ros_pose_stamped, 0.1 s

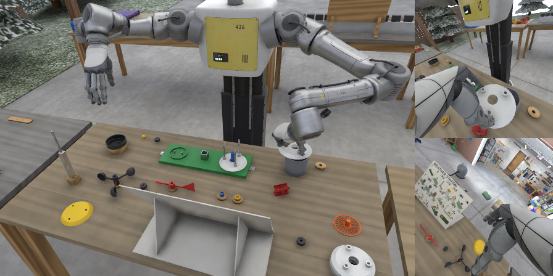R 566 -300 414, 0 0 -100, 97 26 0, 104, tips 9 -10 133, 25 112 135, 6 113 135, -11 113 131. L 422 296 186, -32 23 -92, 53 85 3, 48, tips 12 -8 134, 16 -96 135, 7 -48 68, -11 -46 61. Base. Camera 1284 325 847, -75 -30 -59, -32 94 -7
right_pose: {position: {x: 0.5656, y: -0.2997, z: 0.4139}, orientation: {x: -0.609, y: -0.794, z: -0.001, w: 0.001}}
right_gripper: {position: 0.1037}
right_thumb: {thumb_x: 0.0087, thumb_y: -0.0101, thumb_z: 0.1330}
right_index: {index_x: 0.0249, index_y: 0.1124, index_z: 0.1349}
right_middle: {middle_x: 0.0065, middle_y: 0.1128, middle_z: 0.1353}
right_ring: {ring_x: -0.0114, ring_y: 0.1132, ring_z: 0.1313}
left_pose: {position: {x: 0.4216, y: 0.2962, z: 0.1864}, orientation: {x: -0.267, y: -0.943, z: -0.067, w: 0.188}}
left_gripper: {position: 0.0479}
left_thumb: {thumb_x: 0.0116, thumb_y: -0.0078, thumb_z: 0.1340}
left_index: {index_x: 0.0164, index_y: -0.0958, index_z: 0.1355}
left_middle: {middle_x: 0.0068, middle_y: -0.0481, middle_z: 0.0684}
left_ring: {ring_x: -0.0110, ring_y: -0.0461, ring_z: 0.0610}
base: {forward: 0.0000, left: 0.0000, turn_left: 0.000}

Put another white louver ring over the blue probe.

right_pose: {position: {x: 0.5656, y: -0.2999, z: 0.4137}, orientation: {x: -0.608, y: -0.794, z: -0.001, w: 0.001}}
right_thumb: {thumb_x: 0.0088, thumb_y: -0.0099, thumb_z: 0.1331}
right_index: {index_x: 0.0249, index_y: 0.1122, index_z: 0.1349}
right_middle: {middle_x: 0.0065, middle_y: 0.1127, middle_z: 0.1354}
right_ring: {ring_x: -0.0114, ring_y: 0.1130, ring_z: 0.1314}
left_pose: {position: {x: 0.4151, y: 0.2413, z: 0.1878}, orientation: {x: -0.259, y: -0.944, z: -0.064, w: 0.195}}
left_gripper: {position: 0.0324}
left_thumb: {thumb_x: 0.0116, thumb_y: -0.0161, thumb_z: 0.1340}
left_index: {index_x: 0.0167, index_y: -0.0871, index_z: 0.1357}
left_middle: {middle_x: 0.0068, middle_y: -0.0482, middle_z: 0.0684}
left_ring: {ring_x: -0.0110, ring_y: -0.0461, ring_z: 0.0609}
